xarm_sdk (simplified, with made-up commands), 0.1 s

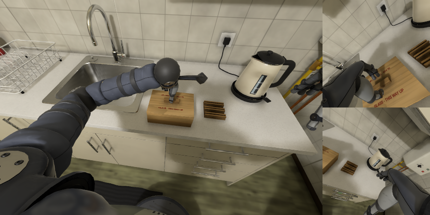R 441 -220 292, 0 0 -100, 100 0 0, 96, tips 15 -12 123, 21 106 124, 4 106 125, -13 107 122, -28 104 102. L 527 130 120, 0 0 -100, -98 -22 0, 35, tips 15 -21 124, 24 -71 125, 6 -70 125, -10 -40 64, -21 -39 59. Camera 123 28 531, 61 23 -76, 35 -94 0
right.set_servo_cartesian([440.7, -220.3, 291.9, -179.9, 0.0, 89.9])
right.set_gripper_position(850)
right.move_thumb(15.0, -12.0, 123.1)
right.move_index(21.1, 105.6, 124.2)
right.move_middle(4.0, 106.3, 125.3)
right.move_ring(-12.5, 106.7, 121.6)
right.move_little(-28.1, 104.4, 102.2)
left.set_servo_cartesian([527.1, 130.2, 119.8, 179.9, -0.2, -77.6])
left.set_gripper_position(306)
left.move_thumb(15.1, -20.9, 124.4)
left.move_index(24.3, -70.9, 125.4)
left.move_middle(5.9, -69.9, 125.3)
left.move_ring(-9.6, -39.9, 64.1)
left.move_little(-21.5, -39.1, 59.2)

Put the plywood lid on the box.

right.set_servo_cartesian([440.4, -220.6, 291.9, -180.0, 0.0, 89.9])
left.set_servo_cartesian([521.3, 129.0, 162.6, 179.9, -0.1, -77.6])
left.set_gripper_position(215)
left.move_thumb(15.1, -27.9, 123.4)
left.move_index(23.3, -69.9, 125.4)
left.move_middle(5.9, -68.9, 124.3)
left.move_ring(-9.6, -41.0, 64.3)
left.move_little(-20.7, -39.8, 57.8)
